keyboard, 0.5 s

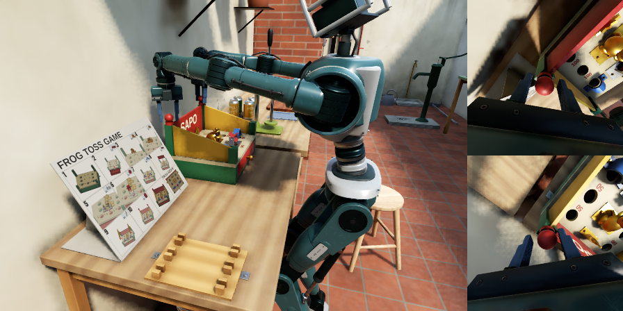R -154 324 1402, -3 100 0, 60 2 -80, 48. L -243 322 1079, 1 100 -1, 97 0 23, 48. Base. Camera 563, 0 40 91, 100 -1 0

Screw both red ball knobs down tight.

R> d16 r47 s5 z24 L> d15 r47 s4 z24
